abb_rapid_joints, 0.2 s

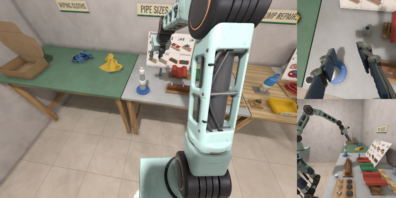R joints 0 29 6 89 2 31 -9, 703 68 268, 52 11 -85, 20 -98 0, 47. Torso joints 360. Base. Camera -4 133 691, 63 -1 -78, -2 -100 0
MoveAbsJ [0.5,28.5,6.2,89.0,2.4,30.6,-9.1], vmax, fine, tool0;
g_MoveTo 47.0;
Set_torso [360.2];
Set_base [0.0,0.0,0.0];

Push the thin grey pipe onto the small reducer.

MoveAbsJ [1.3,35.4,4.9,85.0,2.2,26.7,-8.6], vmax, fine, tool0;
Set_base [-0.1,0.0,0.0];
